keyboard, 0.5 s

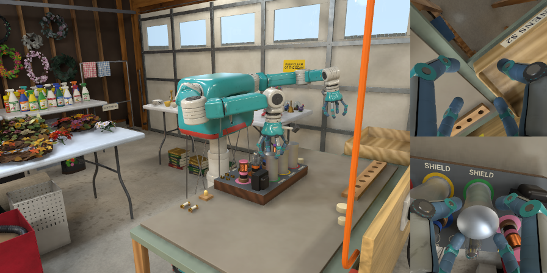R 245 383 1101, 1 100 0, -98 1 -19, 60, tips 0 -36 123, 36 0 123, 0 38 123, -36 0 123. L 675 338 1564, 20 98 2, 55 -13 83, 63, tips 0 38 123, 38 0 123, 0 -38 123, -39 0 123. Base. Camera 546, -1 27 96, 100 4 0

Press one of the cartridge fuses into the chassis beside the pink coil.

R> a80 r25 s28 q30 z4 thumb 0 -1 1
